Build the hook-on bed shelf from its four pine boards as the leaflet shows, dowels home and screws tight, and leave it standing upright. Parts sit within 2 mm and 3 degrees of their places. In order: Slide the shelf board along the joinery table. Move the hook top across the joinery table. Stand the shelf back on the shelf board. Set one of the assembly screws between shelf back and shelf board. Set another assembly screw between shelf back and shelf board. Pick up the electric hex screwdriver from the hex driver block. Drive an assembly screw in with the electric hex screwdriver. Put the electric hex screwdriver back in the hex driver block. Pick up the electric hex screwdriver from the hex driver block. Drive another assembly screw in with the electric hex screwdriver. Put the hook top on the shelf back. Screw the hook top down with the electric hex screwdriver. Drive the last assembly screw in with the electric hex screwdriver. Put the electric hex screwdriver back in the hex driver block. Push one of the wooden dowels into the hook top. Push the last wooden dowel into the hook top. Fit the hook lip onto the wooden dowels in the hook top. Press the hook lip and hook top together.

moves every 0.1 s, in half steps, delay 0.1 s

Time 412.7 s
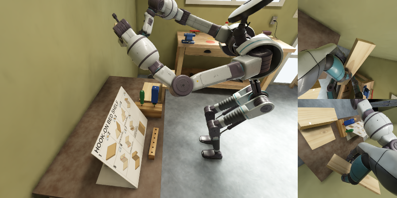C538 R482581525439573531502540408048t521521653i530589654m506590654e575561617 L468577520545511589557420481018t521465653i529427655m506426655e543613417

Li500506500m500501500
Lm500499500
Lt501485497i500508497m500504498
Lt503467489i499518491m501511495
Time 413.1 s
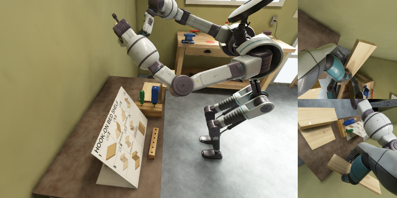C538 R482581525439573531502540408048t521521653i530589654m506590654e575561617 L468577520545511589557420481017t521467654i530431656m506428655e543613417

Lt506453480i499528485m501516493
Lt506454479i499529484m501515492
Lt506454479i500531484m501516492
hold
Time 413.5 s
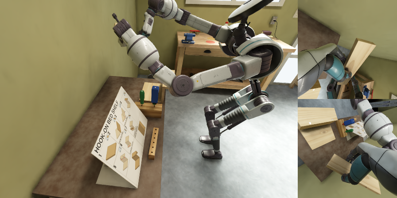C538 R482581525439573530502540408048t521521653i530589654m506590654e575561617 L468577520545511589557420481012t521462653i530432655m506429654e543613417

hold
Rt505543488i499471492m500485495
Rt502521496i500487497m500493498
Rt500499500i501500500m501500500
Ri500501500m500501500
hold
Rt500501500i499501500m500501500
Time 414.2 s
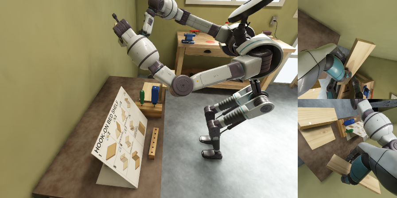C538 R482581525439573530502540408053t521518653i531591655m506592655e575561617 L468577520545511589557420481012t521462653i530432655m507429654e543613417

Rt500499500i500501500m500502500
Rt500496500i500505500m500505500
Rt500494500i500510500m500509500
Rt500494500i500511500m500510500
Rt500493500i500511500m500511500
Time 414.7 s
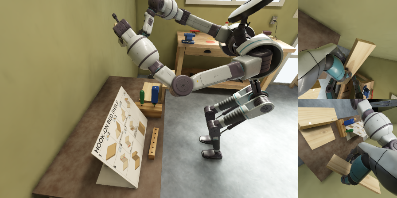C538 R482581525439573531502540408064t521514653i530599655m506599655e575561617 L468577520545511589557420481012t521462653i530432655m507429654e543613417

Ri500506500m500506500
Rt500497500
hold
hold
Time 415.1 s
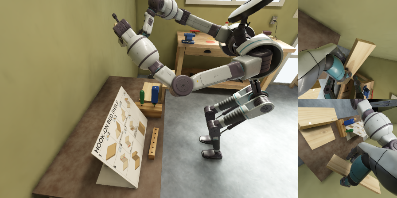C538 R482581525439573531502540408077t521509653i530606655m506607655e575561617 L468577520545511589557420481012t521462653i530432655m507429654e543613417

Rt500501500
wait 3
R504496498
R512488495
R523472488
R535458483 Lt507455479m500517492
R542450478
